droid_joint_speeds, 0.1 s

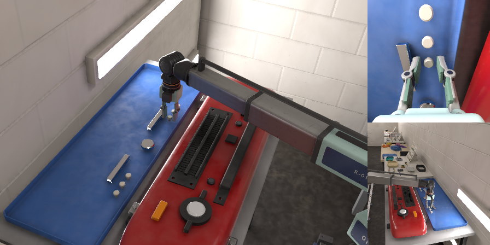R joints 70 88 213 217 0 -88 -111, 358 -834 13, 0 0 -100, -66 75 0, 31. Torso joints 651. Base. Camera 917 268 1006, -38 -67 -64, -89 45 6

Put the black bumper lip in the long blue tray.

[0.01, 0.16, -0.005, -0.005, 0.00, -0.17, -0.01, 0.68, 0.001, 0.000, 0.000, 0.00]
